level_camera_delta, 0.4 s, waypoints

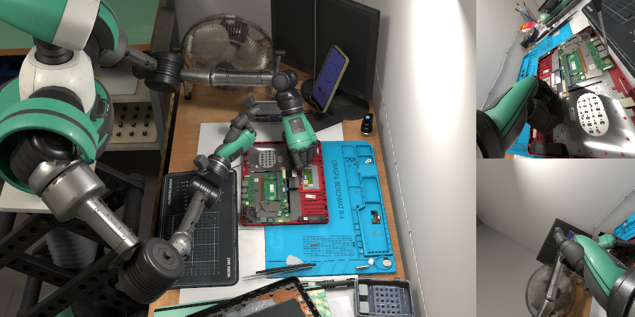R -69 1026 1284, -13 -36 93, 99 -12 9, 0, tips 54 100 77, 23 46 56, 6 44 53, -12 42 46, -29 40 44. L 74 1237 1296, 1 100 -1, -29 2 96, 1, tips 18 -35 107, 18 -59 108, 6 -43 74, -10 -40 66, -22 -39 60. Base. Camera 1246, -4 68 73, 100 6 0

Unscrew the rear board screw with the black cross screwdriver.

R502506502499493500500t501500500i500502499m500502499r500502501l500500501 L499506501501500501501t500500499i500499501m500500500r500500500l500500500 B500500500
